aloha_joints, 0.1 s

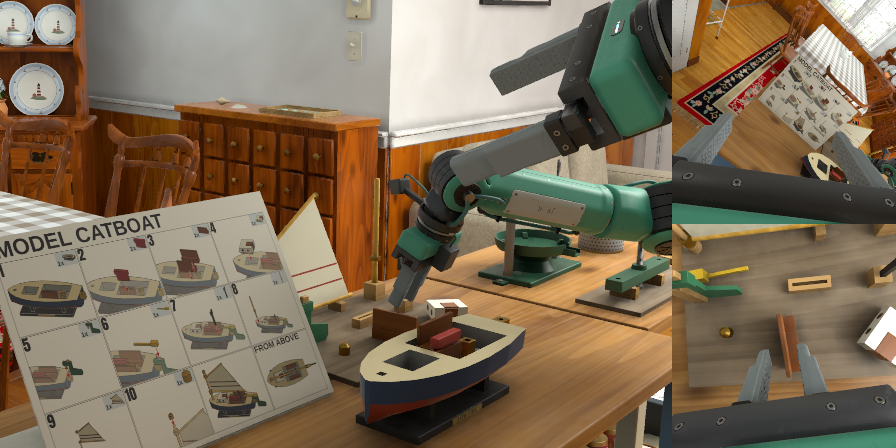R joints 25 47 -27 105 -146 89 53, 605 -408 90, 37 -18 -91, -42 -91 1, 29. L joints 15 63 21 144 73 -75 -127, 466 318 450, 83 -36 -43, -17 -89 42, 110. Torso joints 730. Camera 450 995 527, 18 -96 -23, -98 -19 2
[0.258, 1.094, 0.374, 2.514, 1.267, -1.317, -2.210, 1.00, 0.434, 0.828, -0.466, 1.837, -2.548, 1.554, 0.916, 0.26, 0.730]

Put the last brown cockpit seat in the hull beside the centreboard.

[0.257, 1.094, 0.375, 2.514, 1.267, -1.317, -2.210, 1.00, 0.424, 0.811, -0.483, 1.781, -2.572, 1.498, 0.903, 0.26, 0.730]
